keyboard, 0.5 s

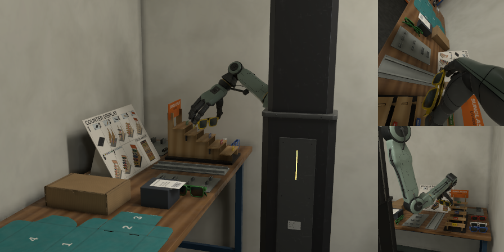R 77 441 2181, -27 92 27, -74 -2 -67, 115, tips 19 -20 143, 27 136 144, 5 127 148, -16 126 145. Base. Camera 656, 0 21 98, 100 1 0

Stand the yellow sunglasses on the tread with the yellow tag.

> d82 f58 w52 q18 thumb -1 -1 0
